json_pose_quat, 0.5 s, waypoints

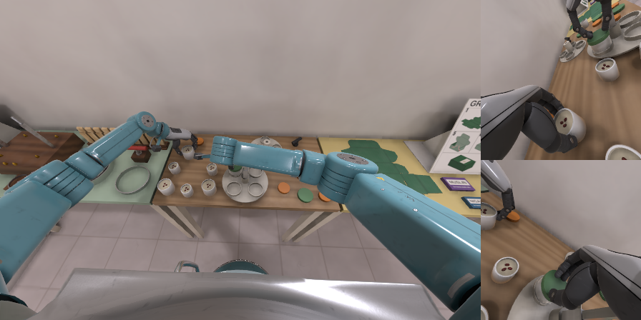R 501 43 862, -1 1 -100, 97 -25 -1, 24, tips 14 27 123, 21 64 124, 4 68 124. L 595 257 822, 0 0 -100, -62 79 0, 46, tips 15 -15 124, 22 -76 125, 4 -75 125. Base. Head 2 53. Camera 133 3 1373, 60 2 -80, 4 -100 0
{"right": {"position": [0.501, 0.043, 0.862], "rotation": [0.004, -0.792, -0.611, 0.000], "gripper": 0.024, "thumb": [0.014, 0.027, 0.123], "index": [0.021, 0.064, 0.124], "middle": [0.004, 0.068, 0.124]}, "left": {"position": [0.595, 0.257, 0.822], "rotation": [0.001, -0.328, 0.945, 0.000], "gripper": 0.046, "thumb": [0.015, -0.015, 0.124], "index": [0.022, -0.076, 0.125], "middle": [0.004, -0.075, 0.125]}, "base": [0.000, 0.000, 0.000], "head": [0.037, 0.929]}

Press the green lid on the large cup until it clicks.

{"right": {"position": [0.503, 0.038, 0.880], "rotation": [0.000, -0.793, -0.609, 0.003], "gripper": 0.069, "thumb": [0.015, 0.002, 0.124], "index": [0.021, 0.091, 0.125], "middle": [0.004, 0.090, 0.126]}, "left": {"position": [0.578, 0.242, 0.858], "rotation": [0.002, -0.279, 0.960, 0.000], "gripper": 0.030, "thumb": [0.016, -0.038, 0.120], "index": [0.021, -0.063, 0.123], "middle": [0.005, -0.069, 0.124]}, "head": [0.029, 0.934]}
